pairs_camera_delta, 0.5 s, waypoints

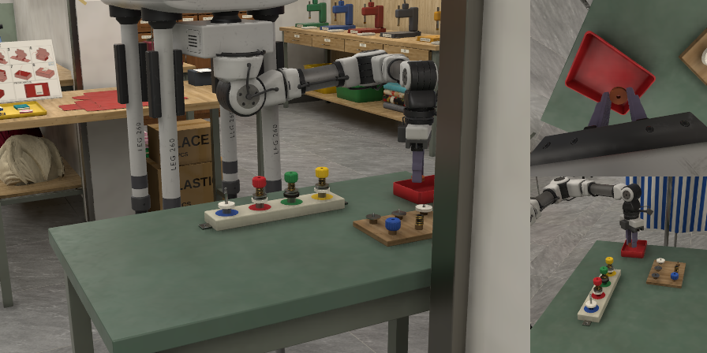R 345 -4 1658, 3 96 26, -28 26 -92, 29. Base. Camera 500, -3 -96 -27

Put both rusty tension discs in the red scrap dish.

position x=+1 y=+4 z=+1 rotation rx=+0.0 ry=+0.0 rz=-0.1 grip=-10 | base forward=+0 left=+0 turn_left=+0.0
